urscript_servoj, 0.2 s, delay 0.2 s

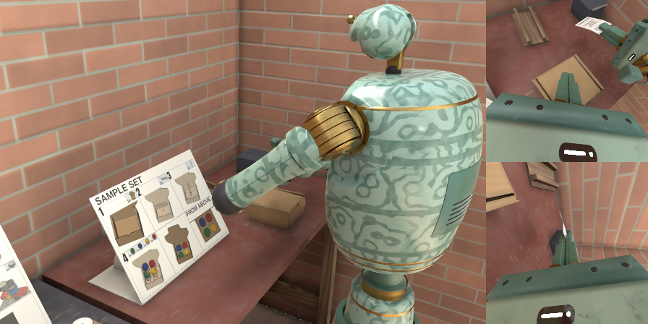R joints 67 45 -108 104 -16 -65 -144, 563 -182 137, 94 20 -27, 23 18 96, 0. L joints 52 22 -82 116 31 -86 -92, 450 -29 152, 67 -37 -64, -47 -88 0, 0. Torso joints 369. Base. Camera -507 1050 784, 67 -65 -37, -69 -72 1
servoj([1.1720, 0.7898, -1.8780, 1.8076, -0.2760, -1.1305, -2.5211]) # right
rq_move(254) # right
servoj([0.9043, 0.3900, -1.4238, 2.0184, 0.5403, -1.4964, -1.6057]) # left
rq_move(255) # left
set_torso([0.369])
set_base([0.000, 0.000, 0.0000])

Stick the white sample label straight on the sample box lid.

servoj([0.9626, 0.7054, -1.8431, 1.9915, -0.2569, -1.5282, -2.5035]) # right
rq_move(255) # right
rq_move(243) # left
set_base([0.000, 0.000, 0.0001])
